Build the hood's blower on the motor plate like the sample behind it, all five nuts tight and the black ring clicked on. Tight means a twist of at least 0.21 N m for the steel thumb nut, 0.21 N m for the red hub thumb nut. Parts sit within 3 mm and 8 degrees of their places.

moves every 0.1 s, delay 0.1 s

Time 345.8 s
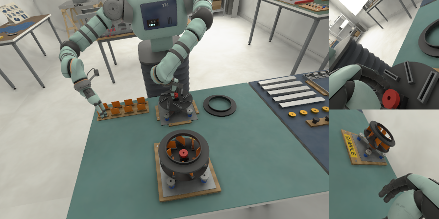C542 R422616382500600500560500420041t513512604i520566605m506567605e373577464 L502630421500600500476500403036t513485605i520437605m505437605e538554445

L502499502499450500500
L501498501500450501500
L501498501500450501500
L501499502499449501500
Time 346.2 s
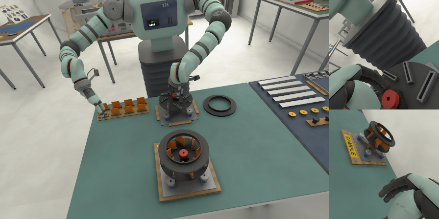C542 R423616382500600500560500420041t513512604i520566605m506567605e373577464 L502630421501600500549500413036t513485605i520437605m505437605e558559446

L501499502499449501500
L500498502499450501500
L500498502499451500500
L500499502499453500500e524494510
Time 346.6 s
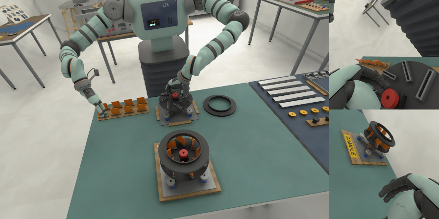C542 R423616382500600500560500420041t513512604i520566605m506567605e373577464 L502630421501600500596499471036t513485605i520437605m505437605e578562453

L500498502500459501500e517498508
L499498503500469502500e511506507
L498498503500478502500e510535516
L500498502500487501500e507538516
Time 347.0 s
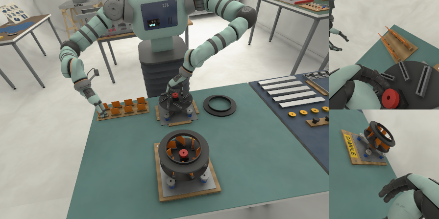C542 R422616382500600500560500420041t513512604i520566605m506567605e373577464 L502630421501600500595499531036t513485605i520437605m505437605e586561457

hold
hold
hold
hold
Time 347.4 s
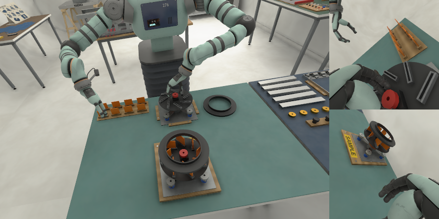C542 R423616382500600500560500420041t513512604i520566605m506567605e373577464 L502630421500600500591500542036t513485605i520437605m505437605e588570461

Lt500498500i500501500m500501500
Lt500494500i500505500m500505500
Le499506502
L501499500500501500500t500495500i500505500m500505500
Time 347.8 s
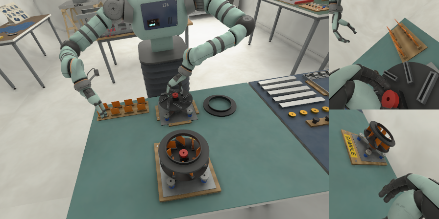C542 R423616382500600500560500420041t513512604i520566605m506567605e373577464 L502630421500600500591500542031t513482605i520439605m505439605e588570461

L501499500500502500500t500495500i500505500m500505500e499507502
L500498501499504500500i500505500m500505500
L500498501499507500500t500499500i500501500m500501500
L501499501500512500500t501492498i499503499m500503498
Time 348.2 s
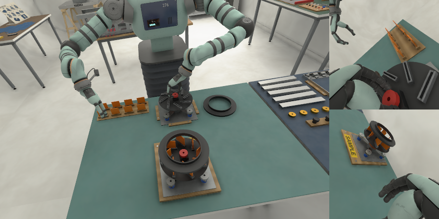C542 R423616382500600500560500420041t513512604i520566605m506567605e373577464 L502630421500600500593500537024t513480605i520443606m505443606e588573462

L501499502500518500500t501485496i499506498m500506497
L501499502500528500500t501480493i498509497m500509496
L501499501500539500500t501481494i499509497
L500498501500547500500i499511497m500510497
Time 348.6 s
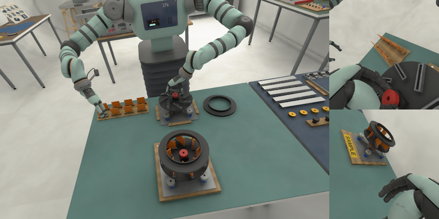C542 R423616382500600500560500420041t513512604i520566605m506567605e373577464 L502630421501600500600499503022t513477604i520443605m505443605e586570459

L500498502500552500500
L500498502500554500500
L500498502500555500500
L501498502499555500500
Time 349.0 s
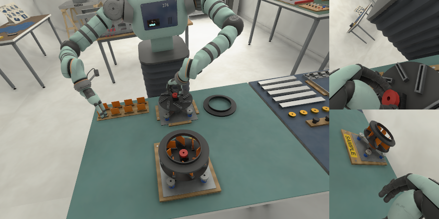C542 R422616381500600500560500420041t513512604i520566605m506567605e373577464 L502630421500600500573500432021t512478604i521444605m506444605e571566451

L501498502499554500500
L501498502499554500500
L501498501499555500500
L501498501499555499500
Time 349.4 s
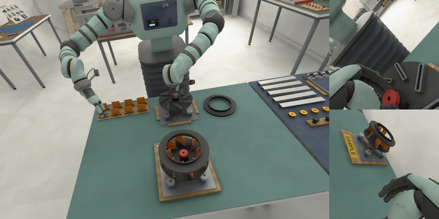C542 R422616381500600500560500420041t513512604i520566605m506567605e373577464 L502630421499600500501500400021t513478604i521444605m506445605e548558445

L501498501499555499500
L501498501499555499500
L502498501499555499500
L502498500499555500500
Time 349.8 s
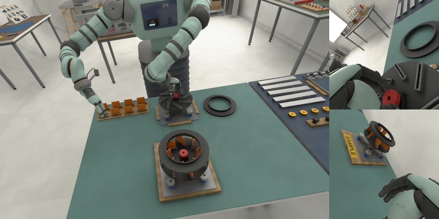C542 R423616382500600500560500420041t513512604i520566605m506567605e373577464 L502630421499600501427500431021t514478604i521444605m506445605e533551446

L501499500499555500500
L501498501499555500500
L501498500499555500500e505478500
L501498500500554500500
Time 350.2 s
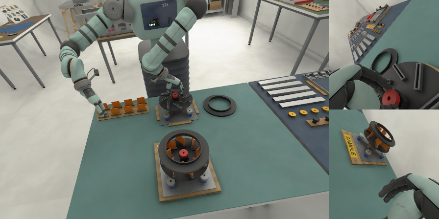C542 R423616382500600500560500420041t513512604i520566605m506567605e373577464 L502630421500600500400500507021t513478604i521444605m506444605e530541446

L501498500500554500500
L501498500500554500500
L500498501500551501500e519485499
L500498501500541501500
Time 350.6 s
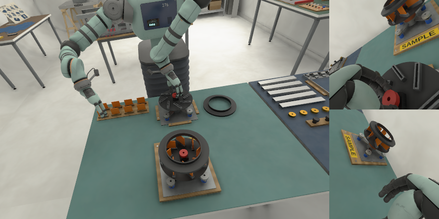C542 R423616382500600500560500420041t513512604i520566605m506567605e373577464 L502630421501600500438500578021t512478604i521444605m506444605e534532446

L500498501500529500500
L500498501500515500500t503480494i498509497
hold
hold
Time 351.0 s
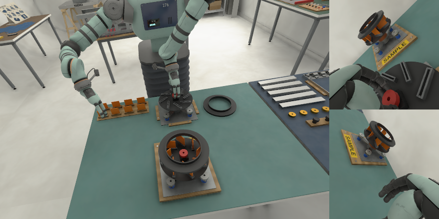C542 R423616382500600500560500420041t513512604i520566605m506567605e373577464 L502630421500600500470500595021t512478604i520444605m506444605e540528446

hold
Lt502485496i499507498m500506497
L501498501t501495499i500502499m500502499
L501498501500498500500t500501500i500499500m500499500
L501498501500497500500t500501500i500499500m500499500
L501498501500493500500t500502500i500498500m500498500
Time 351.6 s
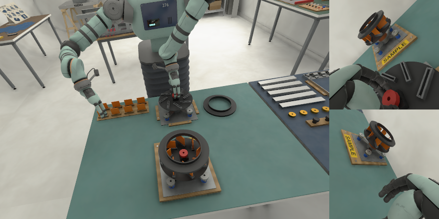C542 R423616382500600500560500420041t513512604i520566605m506567605e373577464 L502630421500600500469500595023t512479604i520443605m506443605e540528446

L501499501500488500500t500502500i500498500m500498500
L501499501500476500500t500505500i500494500m500494500
L501498501500464500500
L500499501500455500500
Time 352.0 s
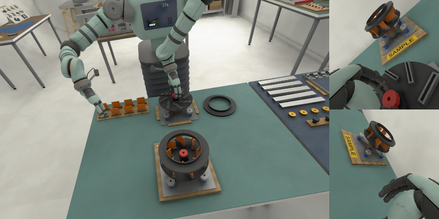C542 R423616382500600500560500420041t513512604i520566605m506567605e373577464 L502630421500600500450500586029t512482605i520440605m506440605e538530446

L500499501500449500500t501501500
L501499501499447500500
L501499502500447500500
L501498502500447500500
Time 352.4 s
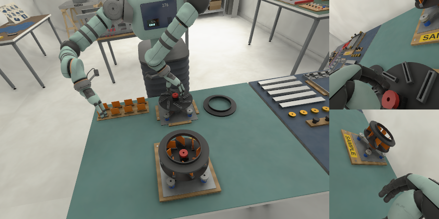C542 R422616382500600500560500420041t513512604i520566605m506567605e373577464 L502630421500600500404500529036t512485605i520436605m506436605e531537446

L501498501500447500500
L502499501500447500500
L501499501500448500500
L501499501500447500500e514524499
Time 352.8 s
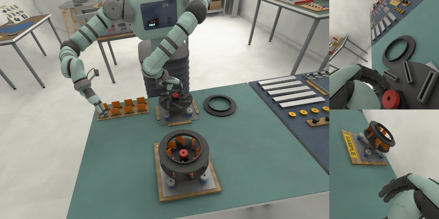C542 R423616382500600500560500420041t513512604i520566605m506567605e373577464 L502630421500600500413500450036t513485605i520436605m506436605e530547446

L501499501500447500500
L502499501500447500500
L502499502499447500500
L502499502499447500500
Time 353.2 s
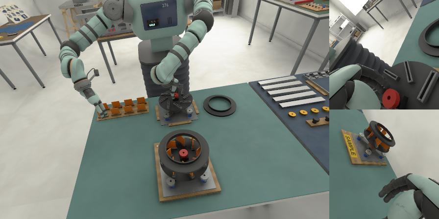C542 R422616381500600500560500420041t513512604i520566605m506567605e373577464 L502630421500600500477500403036t513485605i520436605m506436605e539556445

L501498502500447500500
L501498502500447501500
L501499501499447501500
L501499501499446501500
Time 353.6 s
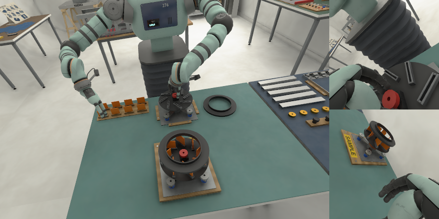C542 R423616382500600500560500420041t513512604i520566605m506567605e373577464 L502630421501600500554500416036t513485605i520436605m506436605e561562447

L501498502499448501500e546517520
L500497502499459501500
L499498502499471501500
L499499502500485501500
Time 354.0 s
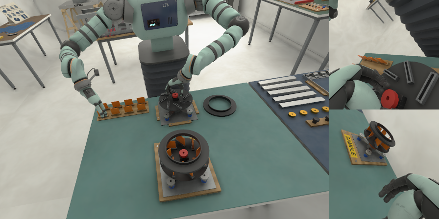C542 R423616382500600500560500420041t513512604i520566605m506567605e373577464 L502630421501600500597499475036t513485605i520436605m506436605e580568455

hold
hold
L501498501
Lt500497500i500503500m500503500
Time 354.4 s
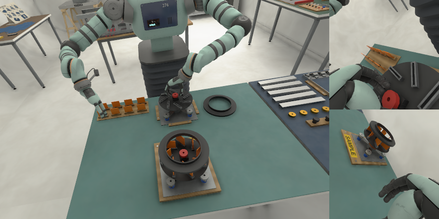C542 R422616381500600500560500420041t513512604i520566605m506567605e373577464 L502630421500600500599500488036t513485605i520436605m506436605e582569457

Lt500494500i500505500m500506500
hold
L501499501500501500500t500495500i500505500m500506500
L501499501500502500500t500496500i500505500m500506500
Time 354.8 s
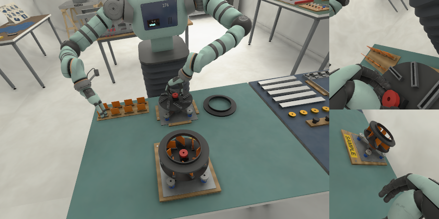C542 R423616382500600500560500420041t513512604i520566605m506567605e373577464 L502630421500600500599500488028t513481605i520440605m506441606e582569457

L500499501500504500500t500501500i500505500m500501500
L500499501499507500500i500505500
L501499501499511500500t500494499i499501500m500503499
L501499501500517500500t500485497i499503499m500507498
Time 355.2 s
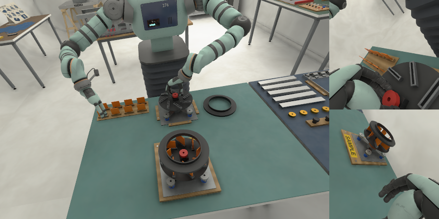C542 R422616382500600500560500420041t513512604i520566605m506567605e373577464 L502630421500600500598500481025t513481605i521444606m506443606e581569456

L501499501500529500500t500483496i499505498m500508497
L501499501500539500500i499506498
L501499501500546500500t500483495i499507498m499509497
L500498501500551500500t500482494m499510496
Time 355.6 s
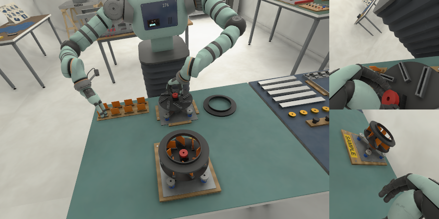C542 R423616382500600500560500420041t513512604i520566605m506567605e373577464 L502630421500600500582500443022t514479605i520444605m506444606e572566451

L500498501500552500500t500481494i499508498
L500498501499552500500
L500498502499553499500
L500498502499553499500
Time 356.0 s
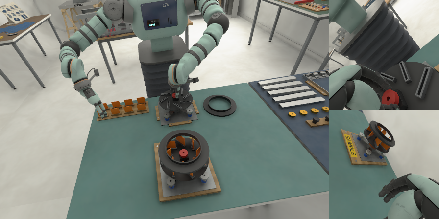C542 R423616381500600500560500420041t513512604i520566605m506567605e373577464 L502630421499600500520500402021t514478604i520444605m505444605e551559446

L500498502499552499500
L500498502499552500500
L500498502500553500500
L501498502500553499500
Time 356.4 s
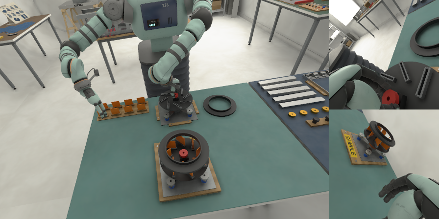C542 R422616381500600500560500420041t513512604i520566605m506567605e373577464 L502630421499600500445500417021t514478604i521444605m505444605e535552446

L501498502499553499500
L501498502499552500500
L501498501500553500500t498482494
L501498501500553500500e505480500
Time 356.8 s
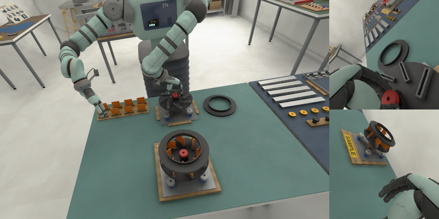C542 R422616382500600500560500420041t513512604i520566605m506567605e373577464 L502630421500600500402500481021t514478604i520444605m505444605e530543446

L501498502500552500500
L501498502500552501500
L502498501500552501500
L502498501500550501500
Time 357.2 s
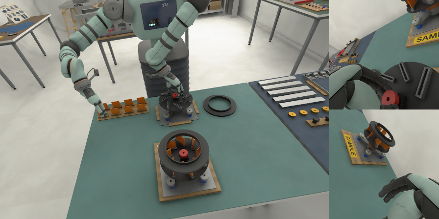C542 R422616382500600500560500420041t513512604i520566605m506567605e373577464 L502630421500600500418500557021t513478604i520445605m505444605e533534446

L501498502500540500500
L502498502500529500500
L502498502500515501500
L502498502500505501500
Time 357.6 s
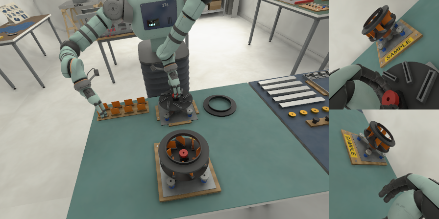C542 R422616382500600500560500420041t513512604i520566605m506567605e373577464 L502630421501600500465500594021t513479604i520445605m505444605e538528447

hold
hold
hold
L502498501e493496502
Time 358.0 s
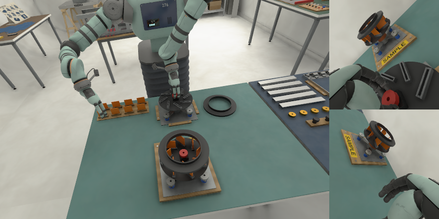C542 R422616381500600500560500420041t513512604i520566605m506567605e373577464 L502630421501600500470500595021t513479604i521445605m505444605e539527447

Lt499485496i499506498m500507498e484491505
Lt499494499i499502499m500503499
L502498502t500501500i500499500m500499500e502502499
L502498502500498500500i500499500m500499500
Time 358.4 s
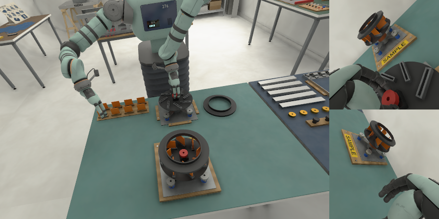C542 R422616382500600500560500420041t513512604i520566605m506567605e373578463 L502630421501600500470500595023t513479604i520444605m505443606e535525448

L502499502500497501500t500502500i500498500m500499500
L501500502500494501500t500502500i500498500m500498500
L501498501500489500500t499505500i500495500m500494500
L501498501500477500500i499493500
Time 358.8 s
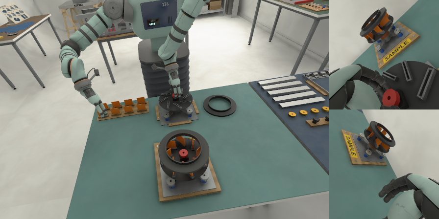C542 R423616382500600500560500420041t513512604i520566605m506567605e374577464 L502630421500600500463500593027t514482605i521441605m505441606e536526447

L500499501500465500500i499495500e485509501
L500499501500456500500t500501500
L501499501500452500500
L501498501500450500500i500501500
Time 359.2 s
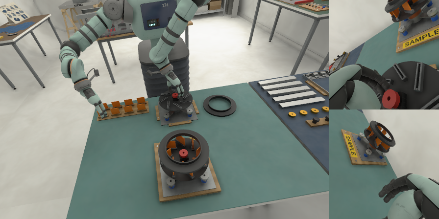C542 R422616382500600500560500420041t513512604i520566605m506567605e373577464 L502630421500600500419500559036t513485605i520436605m505437606e530530447

L501499502500449500500
L501499502500449500500
L501498501500450500500
L501498501500450500500
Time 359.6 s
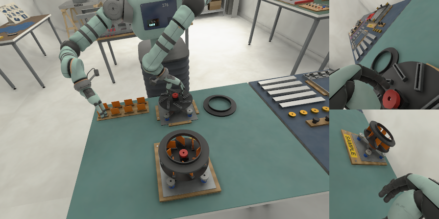C542 R423616382500600500560500420041t513512604i520566605m506567605e373577464 L502630421500600500401500485036t513485605i520437605m505436606e527539447

L501499501500450500500
L501499501500450500500
L501499501499450500500
L502499501500450500500
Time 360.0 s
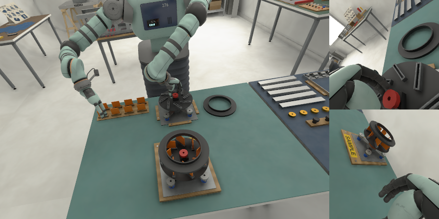C542 R422616382500600500560500420041t513512604i520566605m506567605e373577464 L502630421500600500439500420036t513485605i520437605m505436606e530548446

L502499501500450500500
L502499502500449500500
L502499502500449500500
L501498501499450500500
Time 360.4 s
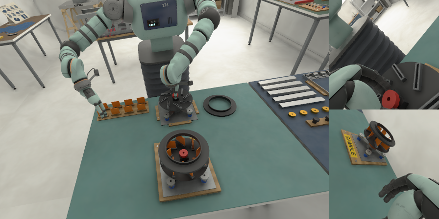C542 R423616382500600500560500420041t513512604i520566605m506567605e373577464 L502631421500600500512500401036t513485605i520437605m505436606e543554445

L501498501499450501500
L501499502499449501500
L501499502500449501500
L500498502500449501500
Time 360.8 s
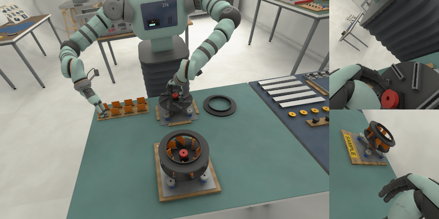C542 R423616382500600500560500420041t513512604i520566605m506567605e373577464 L502631421501600500578499438036t513485605i520437605m505436606e565557447

L500498501499450501500e535496512
L500498501499458501500
L499498502499466501500e508477501
L499499502499470500500e488458493
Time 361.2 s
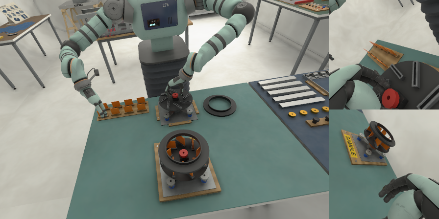C542 R423616382500600500560500420041t513512604i520566605m506567605e373577464 L502631421501600500600499502036t513485605i520437605m505436606e580554452

L495499506501474501500e458435487
Re501500499 L497498506501478501500e430427489
L502497501500480500500e429444497
L504497497499480499500
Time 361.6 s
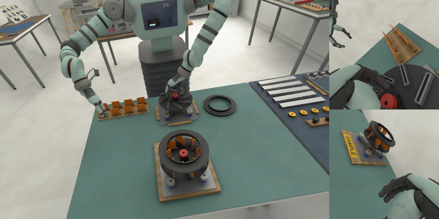C542 R423616381500600500560500420041t513512604i520566605m506567605e373577464 L501631422500600501593500538036t513485605i520437605m505436606e563529448

L503498499499481500500
L503499500499481500500
L502499501500479500500
L501499502500477499500
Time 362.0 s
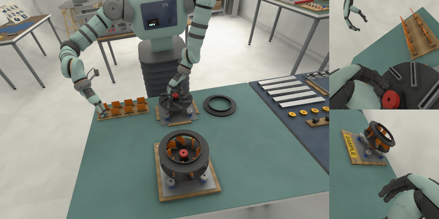C542 R423616382500600500560500420041t513512604i520566605m506567605e373577464 L502630421499600500577500563036t513485605i520437605m505436606e544519449

L501499501500484499500e484498503
hold
hold
hold
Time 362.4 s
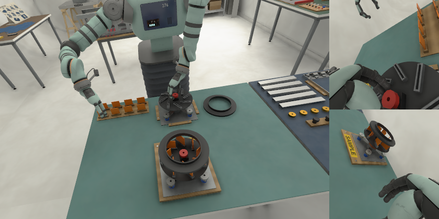C542 R422616382500600500560500420041t513512604i520566605m506567605e373577464 L502630421500600500564500576036t513485605i520437605m505436606e537517450

Lt500498500i500502500m500503500
Lt500495500i500505500m500506500e506503498
L500498502500501500500
L500499502500502500500t500495500i500505500m500506500
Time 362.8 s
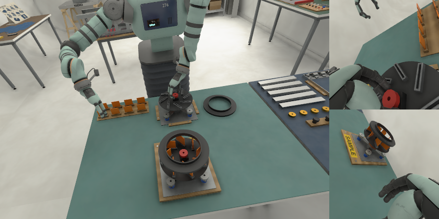C542 R423616382500600500560500420041t513512604i520566605m506567605e373577464 L502630421500600500565500576030t513483605i520440605m505440606e538517450

L500499501500504500500t500496500i500505500m500506500e511505497
L501499501500507500500t500496500i500505500m500501499
L501499501500512500500t500501500i500505500
L500499502500518501500t500495499i500502499m500504498e533513495
